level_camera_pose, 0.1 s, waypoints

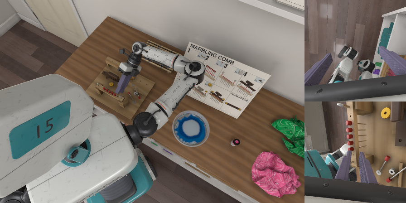R -179 890 442, -46 69 -56, 52 72 46, 21. L -589 776 192, 0 100 0, 24 1 97, 128. Base. Camera 993, 0 92 39, 100 0 0
R455722361454569444552572546021 L353694298500600500524501597128 B500500500

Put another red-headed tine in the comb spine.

R457725362468576444512562577021
